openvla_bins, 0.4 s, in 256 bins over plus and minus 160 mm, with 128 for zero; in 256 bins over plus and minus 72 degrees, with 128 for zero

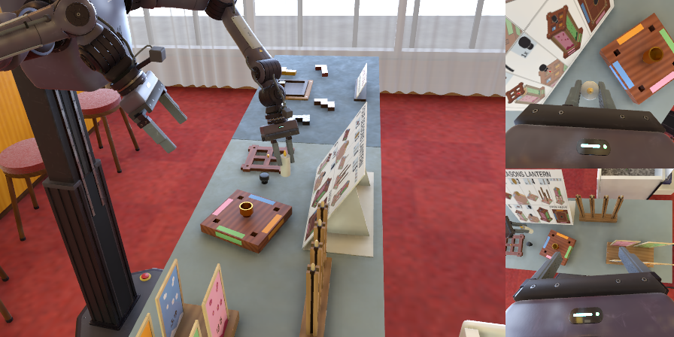R -161 -78 959, 58 69 42, -6 56 -83, 110. L 103 -25 1460, 21 97 10, -94 22 -24, 31. Base. Camera 1694, -6 -84 -54

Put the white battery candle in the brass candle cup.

128 128 128 128 128 128 255 84 129 69 127 118 122 0 128 128 128
